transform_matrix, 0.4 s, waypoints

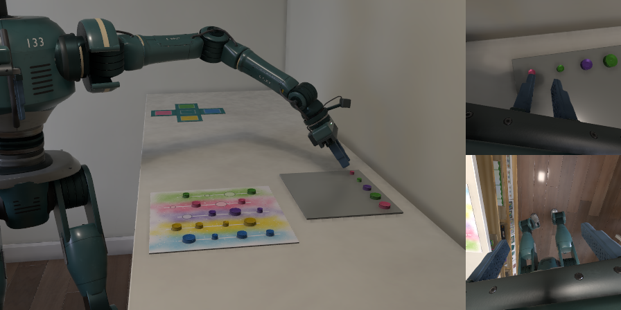R 347 -60 281, 0 0 -100, 0 -100 0, 110. L 318 788 50, 37 44 -82, 77 -64 1, 26. Base. Camera 1334 -53 510, -85 42 -33, 45 90 0
right matrix: 1.000 -0.001 0.001 0.347 -0.001 -1.000 0.001 -0.060 0.001 -0.001 -1.000 0.281; gripper: 0.110
left matrix: 0.524 0.766 0.373 0.318 0.629 -0.643 0.438 0.788 0.575 0.005 -0.818 0.050; gripper: 0.026
base: 0.000 0.000 0.000

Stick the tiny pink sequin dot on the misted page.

right matrix: 1.000 -0.001 0.000 0.347 -0.001 -1.000 0.001 -0.061 0.000 -0.001 -1.000 0.281
left matrix: 0.535 0.754 0.382 0.314 0.613 -0.657 0.439 0.818 0.582 -0.001 -0.813 0.046
